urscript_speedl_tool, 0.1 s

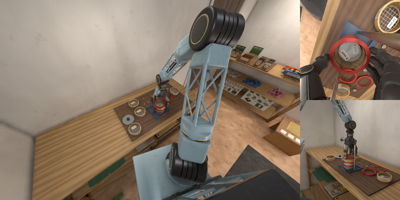R 99 738 637, 0 100 0, -87 0 49, 117, tips 0 -71 176, 30 64 179, 0 69 178, -30 62 179. Head -17 48. Camera 885, 0 74 67, 100 0 0

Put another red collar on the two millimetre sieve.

speedl(in_tool([-0.001, -0.001, 0.044, 0.00, 0.00, 0.00]), a=5)
rq_move(83)
set_thumb([0.000, 0.000, 0.000])
set_index([0.000, 0.000, 0.000])
set_middle([0.000, 0.000, 0.000])
set_ring([0.000, 0.000, 0.000])
set_head([0.00, 0.00])
